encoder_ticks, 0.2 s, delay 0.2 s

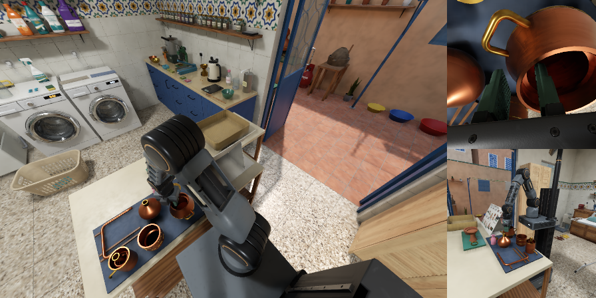R joints -19 31 123 0 26 59, 409 121 922, -1 0 -100, -65 -76 1, 32. Torso joints 584. Base. Camera 4 118 1613, 55 -42 -72, -61 -80 0
1831,2403,3450,2052,2345,2723,32,584,0,0,2048

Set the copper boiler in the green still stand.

1831,2407,3450,2052,2339,2717,0,584,0,0,2048
